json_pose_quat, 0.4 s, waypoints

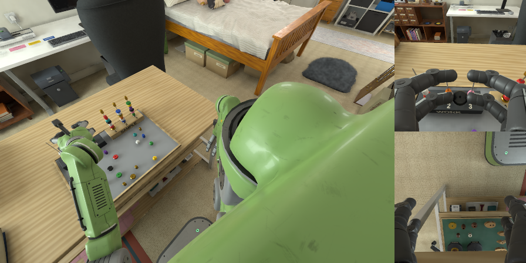R 286 -450 -5, 0 0 -100, 1 100 0, 126, tips 18 -74 147, 18 74 147, -18 74 147, -18 -74 147. L 677 2 176, 91 -1 -41, -1 -100 0, 12, tips 18 16 130, 18 -12 129, -18 -17 130, -18 17 130. Base. Camera 82 -56 669, 40 -44 -81, -74 -68 0
{"right": {"position": [0.286, -0.450, -0.005], "rotation": [0.001, -0.004, -1.000, -0.001], "gripper": 0.126, "thumb": [0.018, -0.074, 0.147], "index": [0.018, 0.074, 0.147], "middle": [-0.018, 0.074, 0.147], "ring": [-0.018, -0.074, 0.147]}, "left": {"position": [0.677, 0.002, 0.176], "rotation": [0.001, 0.841, -0.006, 0.542], "gripper": 0.012, "thumb": [0.018, 0.016, 0.130], "index": [0.018, -0.012, 0.129], "middle": [-0.018, -0.017, 0.130], "ring": [-0.018, 0.017, 0.130]}, "base": [0.000, 0.000, 0.000]}

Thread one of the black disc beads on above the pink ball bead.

{"right": {"rotation": [0.000, 0.000, -1.000, 0.000]}, "left": {"position": [0.700, -0.029, 0.194], "rotation": [0.000, 0.841, -0.002, 0.541], "thumb": [0.018, 0.016, 0.131], "index": [0.018, -0.013, 0.129], "middle": [-0.018, -0.013, 0.129], "ring": [-0.018, 0.014, 0.129]}}
